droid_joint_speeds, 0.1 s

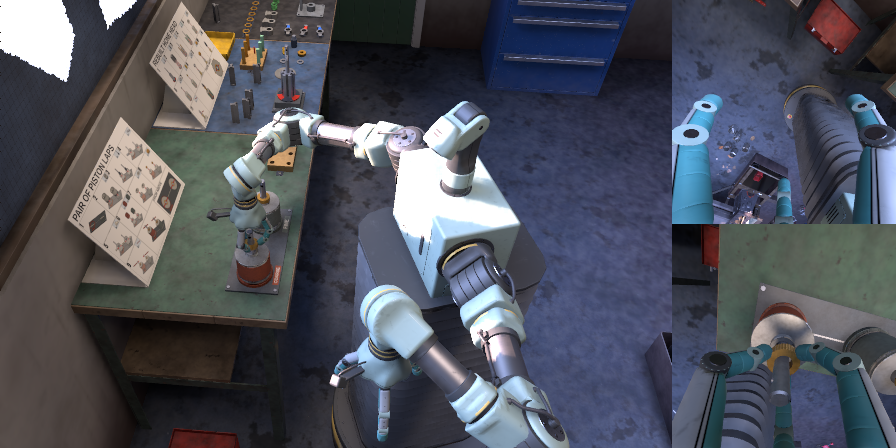R joints 70 50 -68 112 124 -124 -133, 457 -252 141, 0 2 -100, -57 -82 -1, 31, tips 0 -24 146, 20 12 146, -21 11 146. L joints 137 73 -100 123 -117 147 -49, 305 368 385, 0 0 -100, 72 -70 0, 142, tips 0 82 147, 71 -41 147, -71 -41 147. Torso joints 388. Base. Camera 533 850 1390, -19 -65 -73, -97 25 2

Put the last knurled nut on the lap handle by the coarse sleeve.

[-0.08, -0.01, 0.02, -0.03, -0.09, 0.04, -0.06, 0.89, 0.000, 0.000, 0.000, 0.000, 0.000, 0.000, 0.000, 0.000, 0.000, 0.00, 0.00, 0.00, 0.00, 0.00, 0.00, 0.01, 0.00, 0.000, 0.000, 0.000, 0.000, 0.000, 0.000, 0.000, 0.000, 0.000, 0.000, 0.000, 0.000, 0.00]
